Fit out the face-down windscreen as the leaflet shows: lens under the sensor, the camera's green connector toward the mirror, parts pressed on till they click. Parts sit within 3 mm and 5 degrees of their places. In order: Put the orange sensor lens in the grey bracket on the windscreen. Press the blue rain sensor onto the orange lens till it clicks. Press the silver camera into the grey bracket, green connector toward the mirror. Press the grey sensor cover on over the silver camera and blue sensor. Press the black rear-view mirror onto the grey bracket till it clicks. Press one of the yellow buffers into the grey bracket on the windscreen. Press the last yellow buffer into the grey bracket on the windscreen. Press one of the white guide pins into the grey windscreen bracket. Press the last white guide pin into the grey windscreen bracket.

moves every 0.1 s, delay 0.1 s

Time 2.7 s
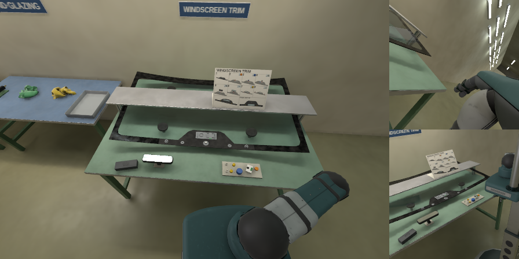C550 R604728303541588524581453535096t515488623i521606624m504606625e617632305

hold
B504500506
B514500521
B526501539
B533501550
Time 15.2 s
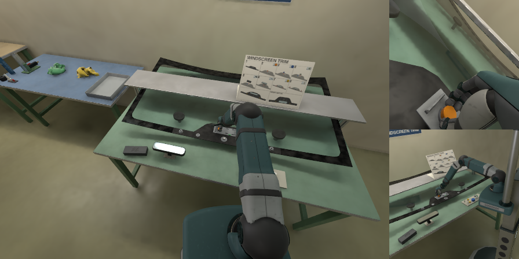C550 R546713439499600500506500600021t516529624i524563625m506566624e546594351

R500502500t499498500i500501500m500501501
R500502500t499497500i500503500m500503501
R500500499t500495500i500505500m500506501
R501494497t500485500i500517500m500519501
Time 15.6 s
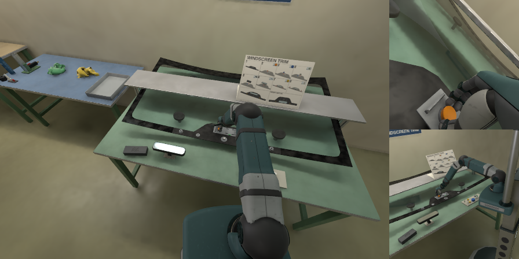C550 R546713439499600500506500600025t515526624i524565625m506566624e546594351

R504488493500501500500m500521500
R514484479500503500500t500491500m500509500
R523485464500504500500m500499500
R530491453500506500500
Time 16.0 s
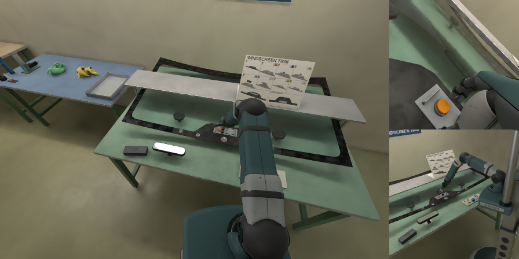C550 R552707430499600501510499600055t515512625i524581626m506583625e549584348

R534498447499507500500m500498500
R536502445499508500500i499500500
R536504444499508500500
R536506444499509500500
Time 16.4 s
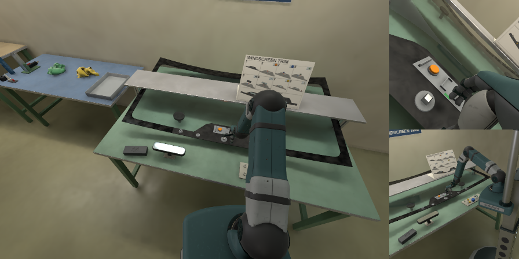C550 R564707410499600501519499598055t515512625i524582625m506581625e555576344

R537508445499510500500
R537510445499510500500
R537510445500511499500
R536510445500512499500
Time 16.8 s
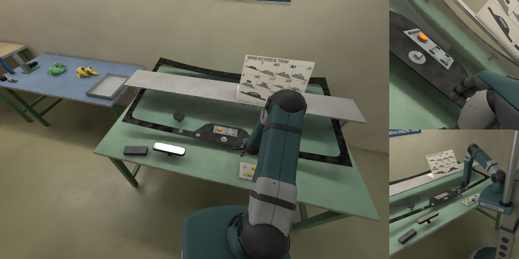C550 R580711384499600501535499594055t515512625i523582625m506581625e568572339

R536511445499513500500
R536512446499513500500
R534511449499513499500
R527509459499511499500
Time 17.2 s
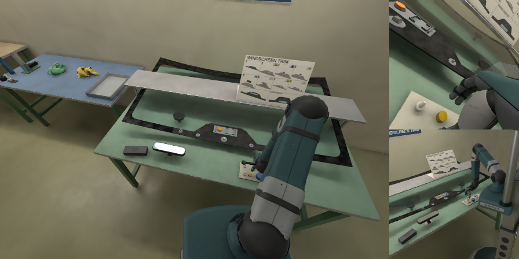C550 R594716361499600501553500585055t515512625i523582625m506581625e582575333

R519506472499508500500
R510503485
R505501495
hold
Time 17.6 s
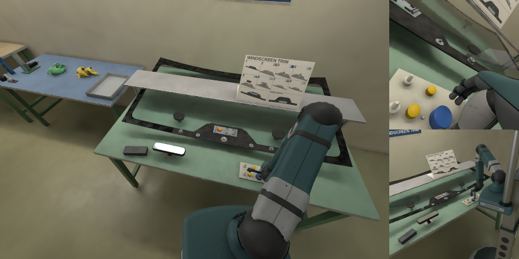C550 R599717354499600500559500581055t515512625i523582625m506581625e587576331

hold
hold
hold
R500511500
R501521499
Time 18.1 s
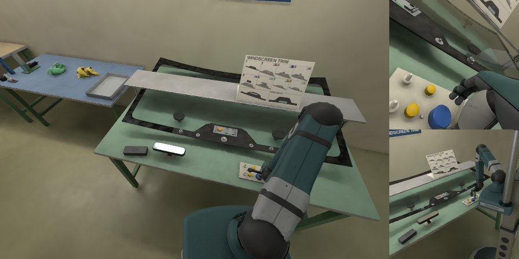C550 R600718354500600500559500581055t515512625i523582625m506581625e588578331

R501521500
R501514500501500500500
hold
R500502500
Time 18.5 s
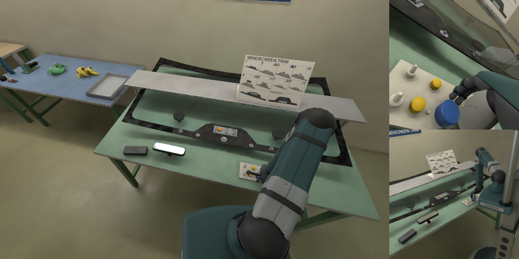C550 R600725354500600500559500581055t515512625i523582625m506581625e589584333

R500500500500500500500
hold
Rt500505500i500495500m500495500
R500500500
Rt500505500i500495500m500495500
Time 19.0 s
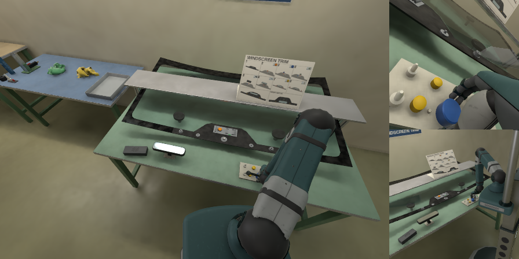C550 R600725354500600500559500581050t515514625i523579626m506579625e590585333

Rt500504500i500495500m500495500
Rt500504500i500495500m500495500
Rt500504500i500495500m500495500
Rt500505500i500495500m500495500
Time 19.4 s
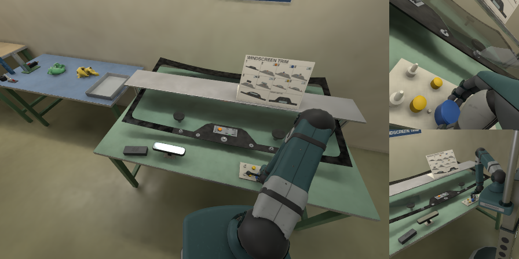C550 R600725354500600500559500581040t515519625i523574626m506573625e590585333

Rt500501500i500499500m500499500
Rt500507498i500497499m500497499
Rt501515497i499494499m500494498
R500499500t501520495i499491498m500492497
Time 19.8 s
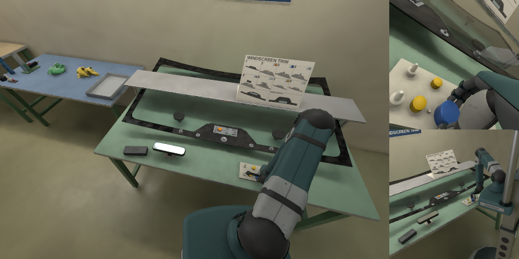C550 R600725354500600500559500581036t515520624i524571625m506571625e590585333

R499492502500499500500t501518496
R496484506500498500500t501519496i499489498m500490497
R488478519500494500500
R479474534500490500500
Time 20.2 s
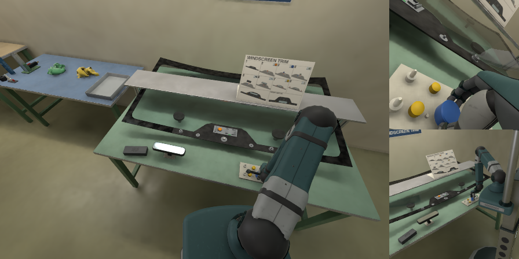C550 R597720357500600500555500583035t515521624i524571626m507571625e586579333

R471475546500488500500
R467478552500487500500
R465481554500487500500
R464483556500487500500
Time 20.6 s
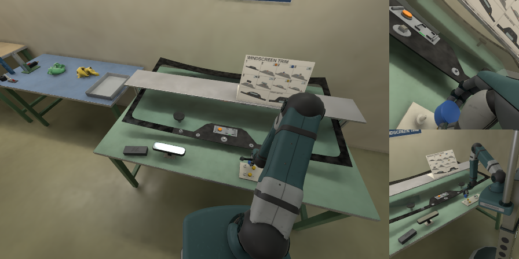C550 R585710378500600500539500592035t515521624i524570626m507571625e571571336

R463485557500488501500t503519495m499491497
R462487557501489501500
R462489556501490500500
R463492556501490500500
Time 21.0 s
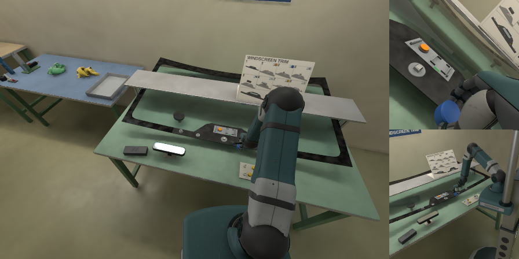C550 R570705402500600500523500597034t516521624i524571626m506571625e559570340

R463494557500491500500
R463496557500492500500
R464500556501493500500
R466504551501494500500
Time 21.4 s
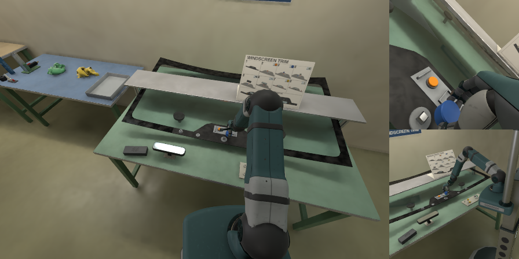C550 R557703423500600499511501599034t516521624i524571626m506571625e552576344

R473507540501495500500
R482508526501497500500
R492506512
R497503504
